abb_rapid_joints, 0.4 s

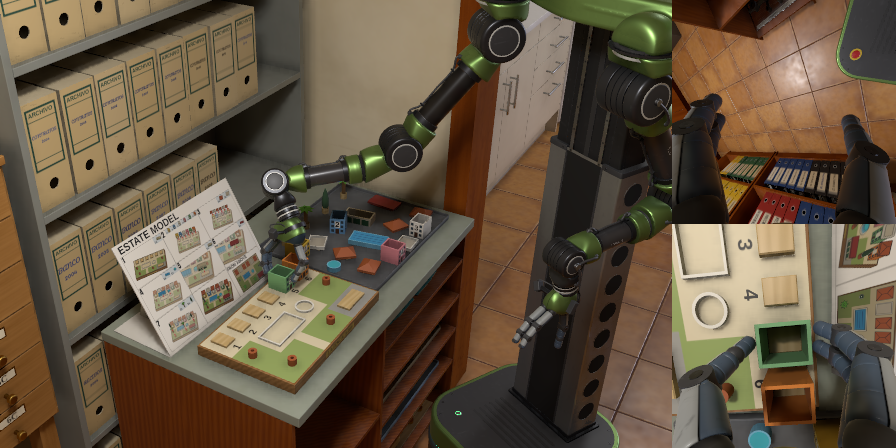R joints 21 32 51 40 -102 34, 654 -323 858, 34 17 -93, 49 -87 1, 63, tips 0 -41 145, 12 40 147, -12 40 146. L joints -3 -41 125 0 -99 3, 236 215 828, 43 0 -90, -90 1 -43, 126, tips 0 75 145, 12 -74 147, -12 -74 147. Torso joints 696. Base. Camera 1457 1282 2095, -44 -73 -52, -86 52 0
T_ROB_R: MoveAbsJ [20.8,32.4,51.1,40.1,-102.4,34.0], vmax, fine, tool0;
T_ROB_R: g_MoveTo 63.2;
T_ROB_R: Set_thumb [0.0,-40.7,145.1];
T_ROB_R: Set_index [11.5,39.6,146.6];
T_ROB_R: Set_middle [-11.5,39.6,146.4];
T_ROB_L: MoveAbsJ [-2.8,-40.7,125.3,0.4,-98.9,2.6], vmax, fine, tool0;
T_ROB_L: g_MoveTo 126.1;
T_ROB_L: Set_thumb [0.0,75.2,145.4];
T_ROB_L: Set_index [11.5,-74.1,146.5];
T_ROB_L: Set_middle [-11.5,-74.1,146.5];
Set_torso [696.5];
Set_base [0.0,0.0,0.0];

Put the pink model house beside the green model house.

T_ROB_R: MoveAbsJ [20.9,29.5,57.1,40.2,-102.2,33.8], vmax, fine, tool0;
T_ROB_R: g_MoveTo 67.1;
T_ROB_R: Set_thumb [0.0,-42.8,145.0];
T_ROB_R: Set_index [11.5,41.9,146.5];
T_ROB_R: Set_middle [-11.5,41.9,146.4];
Set_base [0.0,-0.1,0.0];
